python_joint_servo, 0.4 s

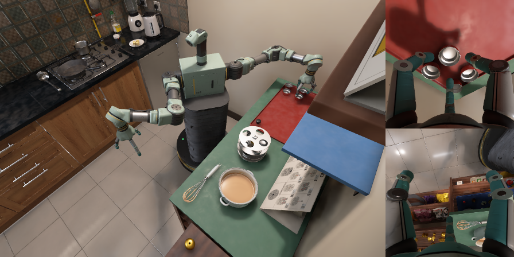R joints 97 -4 74 94 32 134 -51, 427 -484 189, 0 0 -100, 0 100 0, 142, tips 0 -82 147, 71 41 147, -71 41 147. L joints 96 117 -85 89 -136 124 -136, 134 712 87, 0 0 -100, 43 -90 0, 70, tips 0 43 146, 37 -21 147, -37 -21 146. Torso joints 246. Base. Camera 1110 -201 1069, -63 6 -77, 17 98 -6
right.servo_j([1.700, -0.073, 1.295, 1.635, 0.550, 2.342, -0.899])
right.gripper.move(0.142)
right.move_thumb(0.000, -0.082, 0.147)
right.move_index(0.071, 0.041, 0.147)
right.move_middle(-0.071, 0.041, 0.147)
left.servo_j([1.676, 2.037, -1.490, 1.556, -2.374, 2.168, -2.370])
left.gripper.move(0.070)
left.move_thumb(0.000, 0.043, 0.146)
left.move_index(0.037, -0.021, 0.147)
left.move_middle(-0.037, -0.021, 0.146)
torso.move(0.246)
base.move(0.000, 0.000, 0.000)

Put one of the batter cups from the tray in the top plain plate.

right.servo_j([1.698, -0.073, 1.295, 1.636, 0.552, 2.341, -0.899])
left.servo_j([1.680, 2.039, -1.495, 1.549, -2.380, 2.163, -2.375])
left.move_index(0.038, -0.021, 0.147)
left.move_middle(-0.038, -0.021, 0.146)
